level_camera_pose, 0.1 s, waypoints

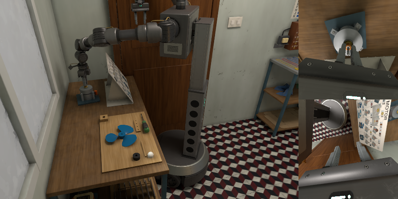R -64 309 1531, 0 100 0, -97 0 -26, 48. L -480 711 1414, -3 100 0, 8 0 100, 15. Base. Camera 842, -1 52 86, 100 2 0
R484577633500600500403500474048 L380678603497600500508500600015 B500500500

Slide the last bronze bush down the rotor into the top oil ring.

L380678603497600500508501600011
